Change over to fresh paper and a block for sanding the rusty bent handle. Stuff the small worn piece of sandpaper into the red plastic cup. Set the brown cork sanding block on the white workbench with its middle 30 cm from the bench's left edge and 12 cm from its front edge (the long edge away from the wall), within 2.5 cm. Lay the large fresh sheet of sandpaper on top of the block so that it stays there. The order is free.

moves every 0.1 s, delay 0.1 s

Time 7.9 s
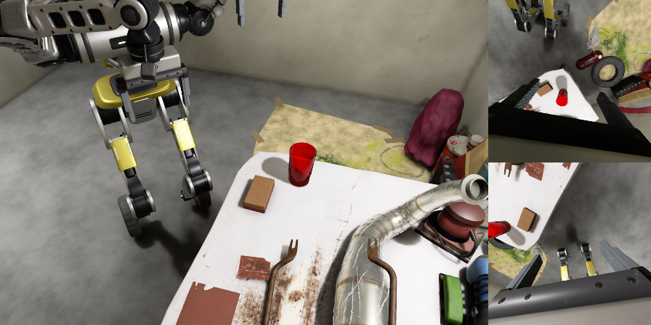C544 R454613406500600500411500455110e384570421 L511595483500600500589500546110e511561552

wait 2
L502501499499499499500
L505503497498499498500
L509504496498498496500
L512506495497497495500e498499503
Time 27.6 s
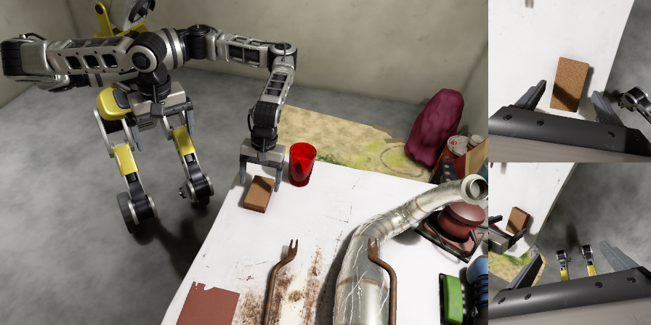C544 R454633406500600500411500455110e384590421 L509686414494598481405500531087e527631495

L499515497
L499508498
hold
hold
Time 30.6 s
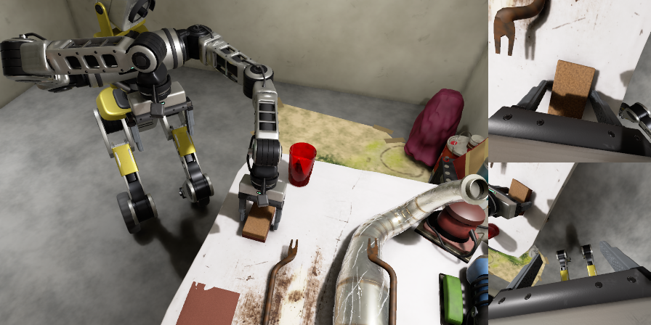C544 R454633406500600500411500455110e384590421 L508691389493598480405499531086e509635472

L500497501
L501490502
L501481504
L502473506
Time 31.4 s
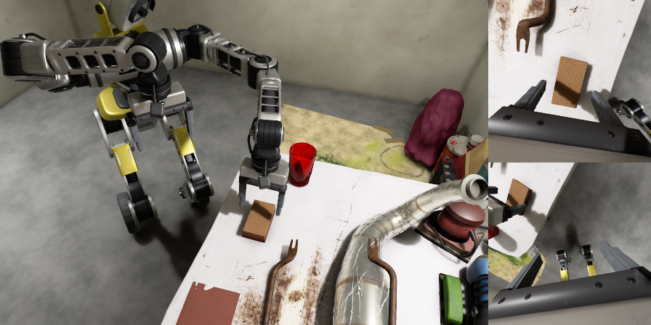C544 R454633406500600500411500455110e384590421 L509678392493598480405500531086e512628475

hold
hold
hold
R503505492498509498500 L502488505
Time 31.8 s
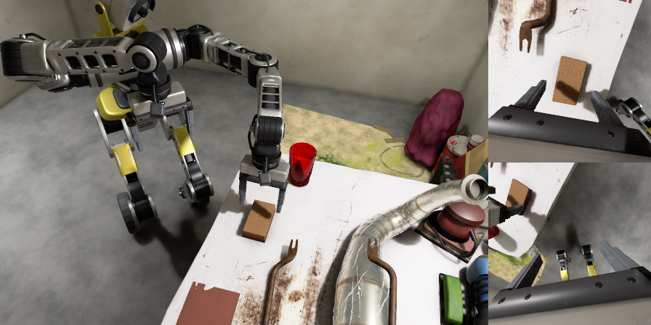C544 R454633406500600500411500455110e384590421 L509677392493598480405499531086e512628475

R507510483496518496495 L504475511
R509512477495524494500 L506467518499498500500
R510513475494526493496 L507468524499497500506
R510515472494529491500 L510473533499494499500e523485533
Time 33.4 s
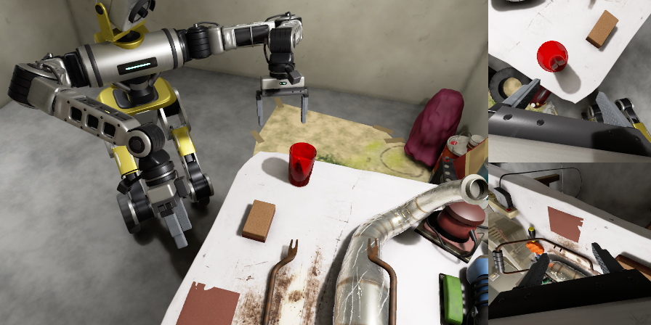C544 R468660353535577447508554584078e386604414 L526651447505595468400503492108e535622532

R504515476502524474496e498518492 L501500503
R504514479504522474500e497518493
R503513483504520475497e495521492
R502513486505517477500e495519493
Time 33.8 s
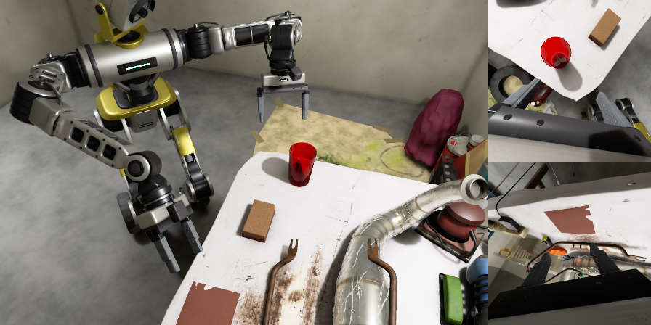C544 R470666344543565437553538576071e384613410 L526651448505595468400503492108e535622533

R502513488505514478497
R502511490505512480500
R501512492506510482500
R501509494505508485500
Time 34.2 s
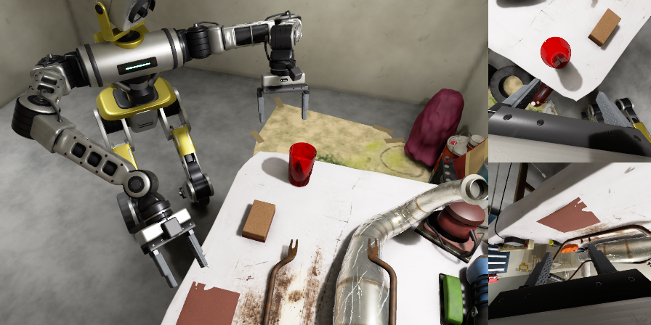C544 R471672339549557434574512566068e382620408 L526651448505595468400503492108e535622533

R501507496504506488500
R501505498503504492500
hold
hold
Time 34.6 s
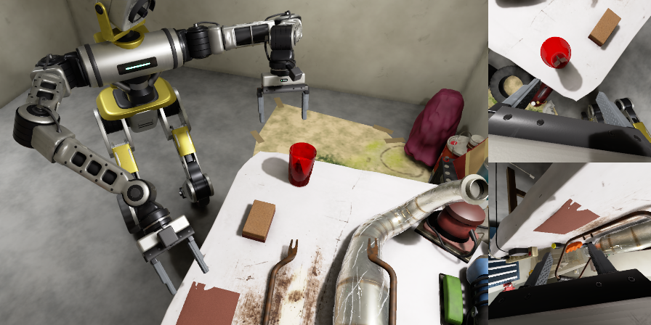C544 R471674338552553433579500561068e381623407 L526651448505595468400503492108e535622533

hold
R504509494
R508518489
R511524487
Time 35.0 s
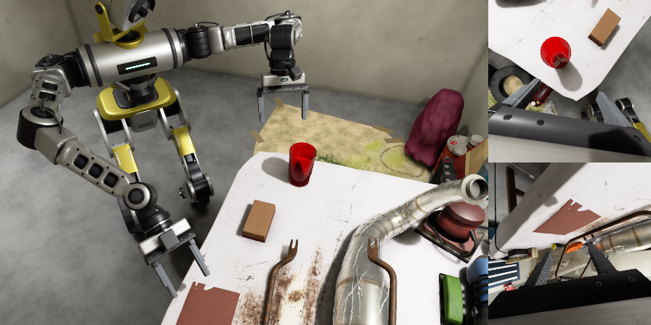C544 R473678336552553433579500561068e385627408 L526651448505595468400503492108e535622533

R510523487
R508522490499500499500
R506520492
R504515495
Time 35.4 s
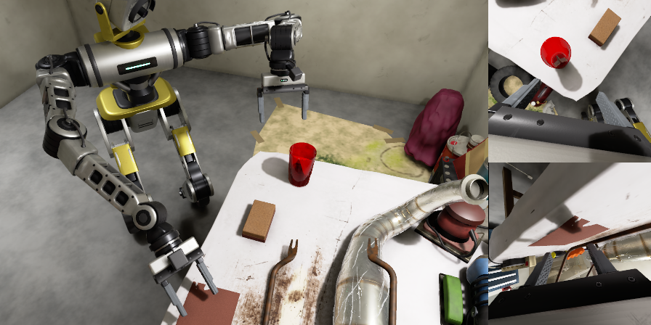C544 R476687331552553433579500562068e394637412 L526651448505595468400503492108e535622533

R503511497
R501506498
hold
hold
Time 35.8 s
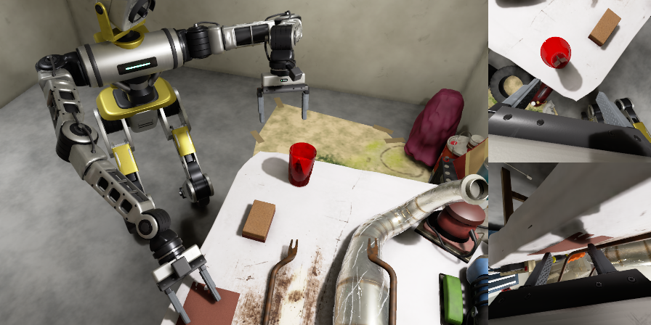C544 R477690330552552433579500562068e396641413 L526651448505595468400503492108e535622533

R500501500
R501503500
R501505500
R500506500500500501497
R500507500500501501508
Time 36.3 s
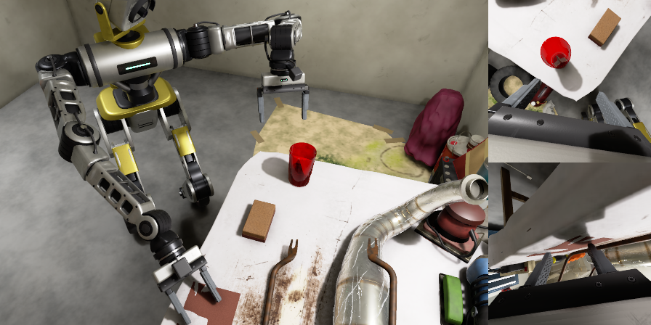C544 R477691330553552433579500562066e398642414 L526651448505595468400503492108e535622533

R500509500501501501490
R499510501501500501500
R499511501501500501508
R499512502
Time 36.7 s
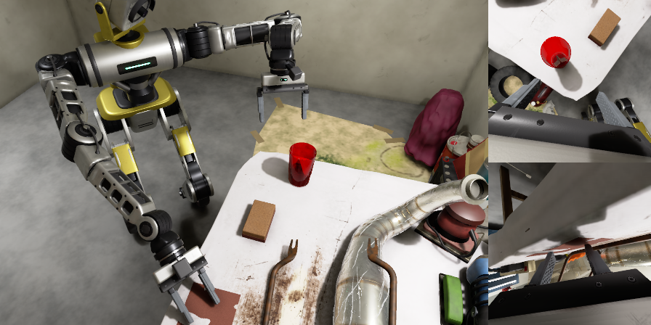C544 R477691330553551432579500561066e399643415 L526651448505595468400503492108e535622533

R499513503501500502493
hold
R498513503502500502500
R498513503502500502490
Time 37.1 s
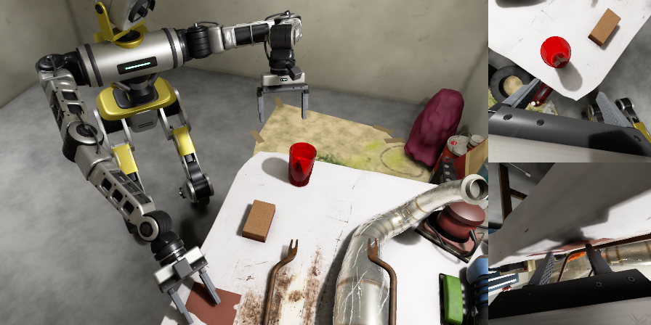C544 R478691330553550432579500561060e399643415 L526651448505595468400503492108e535622533

R498514503
R498514503502500502492
R497514504
R497514504503500503490
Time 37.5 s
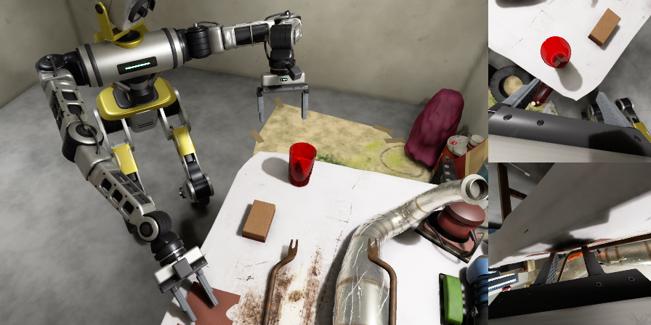C544 R478691330553550432579500561045e398643415 L526651448505595468400503492108e535622533

hold
R498514504502500502492
hold
R496514504503501502490
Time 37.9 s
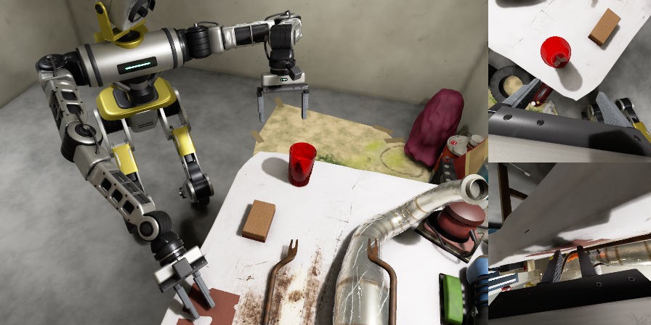C544 R478691330553550432579500562029e398643415 L526651448505595468400503492108e535622533

hold
hold
hold
R497501504503500503500
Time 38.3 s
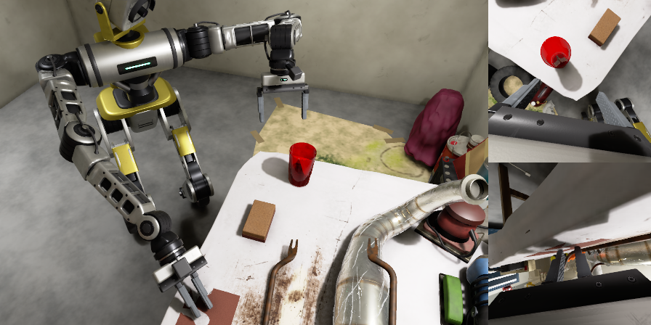C544 R477691330553550431579500561020e398642414 L526651448505595468400503492108e535622533

R497489504503500503523
R497481504
R496481505500500500540
R496488505500500500523
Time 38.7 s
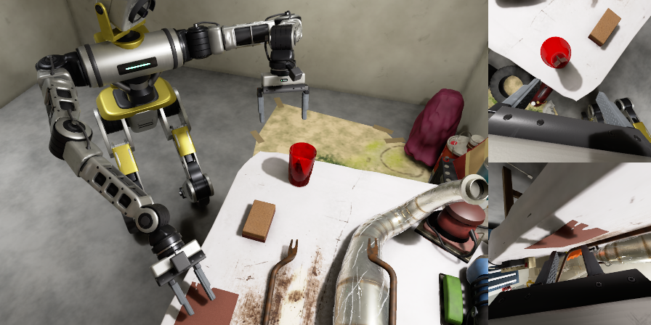C544 R476685332552552432579500561061e393635411 L526651448505595468400503492108e535622533

R497492504
R498495502
hold
hold
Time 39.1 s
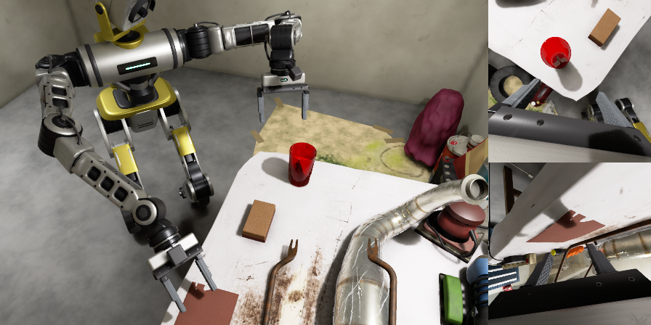C544 R475683333552553433579500561066e390633410 L526651448505595468400503492108e535622533

hold
R498503499501493501500
R496505499501487501500
R495505497500486500500
R497504498500487499500
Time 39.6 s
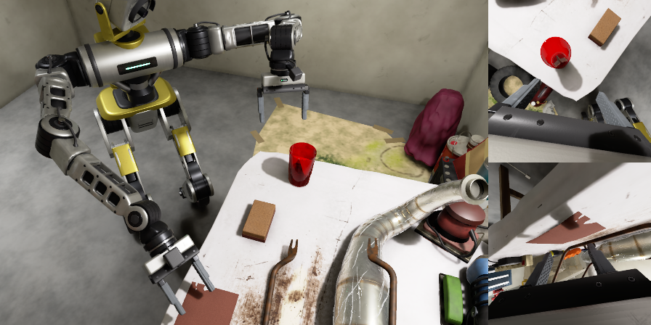C544 R474684333559554440571500570066e387635409 L526651448505595468400503492108e535622533

R498506498500489500500
R499511497500491500500
R501514497500493500500
R501513498
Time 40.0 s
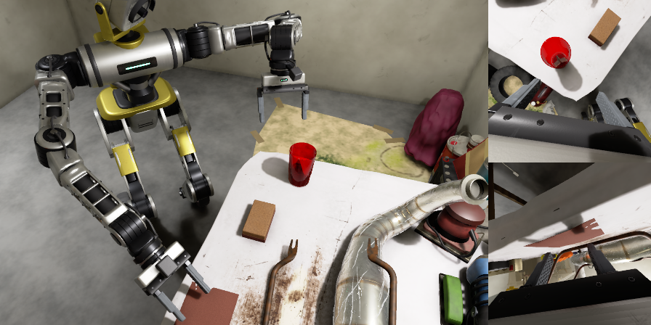C544 R473688331568554450560499580066e387644410 L526651448505595468400503492108e535622533

R501508499
hold
hold
hold
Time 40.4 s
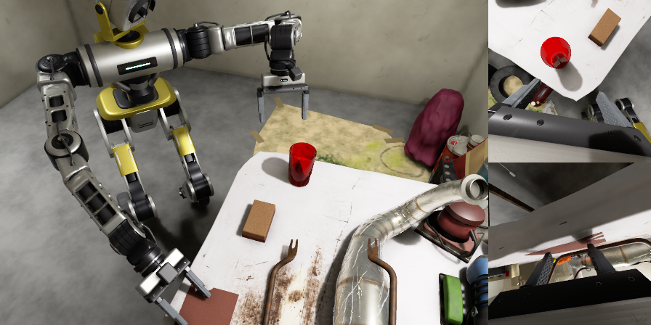C544 R473691331569554451559500581066e389646411 L526651448505595468400503492108e535622533

hold
R500501500
R500503500499500500500
R501506500
R501507501
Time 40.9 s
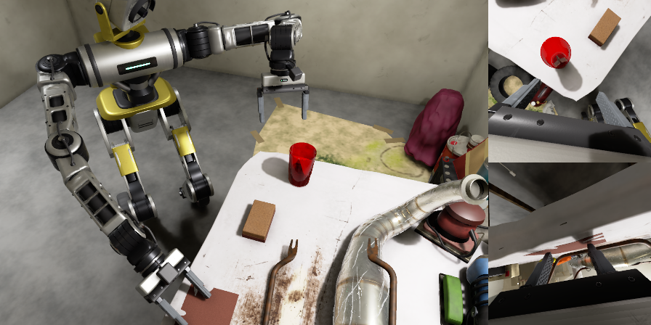C544 R474691331569553450559500581066e390647411 L526651448505595468400503492108e535622533

R500510501
R499512501
R499514501
R499515501
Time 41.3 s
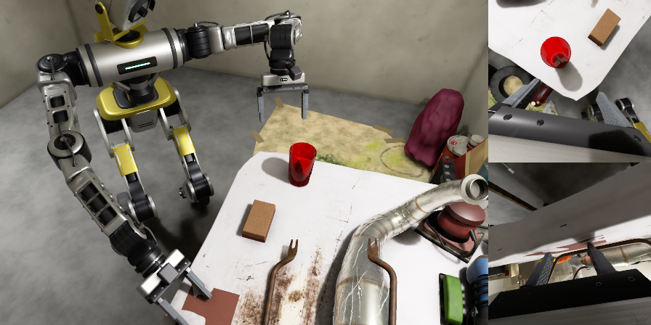C544 R474691331569551450559500581066e391648412 L526651448505595468400503492108e535622533

R499516502501500503494
R498516502502500503500
R498517502
hold
